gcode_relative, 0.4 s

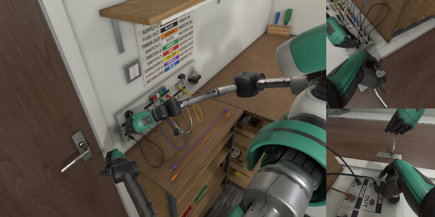R 630 221 183, 82 9 -56, -2 99 14, 12, tips 15 28 124, 15 66 126, 6 44 75, -10 41 64, -22 40 58. L 542 428 184, 73 45 -52, -32 89 32, 8, tips 15 -30 125, 16 -63 126, 6 -43 74, -10 -40 66, -22 -39 60. Base. Camera 26 596 831, 56 -54 -63, -74 -66 -9

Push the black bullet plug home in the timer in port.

T1 G91 G1 X1.6 Y-0.1 Z-8.9 A0.0 B0.0 C0.0 S11.2
T1 M100 (ring) 0.0 -0.9 0.0
T1 M100 (little) -0.1 -1.1 0.7
T2 G91 G1 X0.0 Y0.0 Z0.0 A0.0 B0.0 C0.0 S7.1
